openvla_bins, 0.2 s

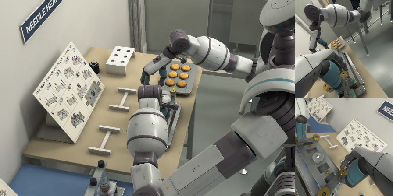R 35 -53 1960, 2 77 64, -99 12 -12, 19, tips 21 39 153, 34 79 155, 9 78 154. L 63 97 1781, 1 77 63, -26 61 -75, 19, tips 22 -37 153, 34 -77 155, 9 -77 155. Base. Camera 1349, -3 -77 -64

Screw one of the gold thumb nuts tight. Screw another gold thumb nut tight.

128 128 128 129 179 170 9 128 128 128 128 128 128 128 128 128 128 128 128 130 178 170 9 128 128 128 128 128 128 127 129 127 128 128 128
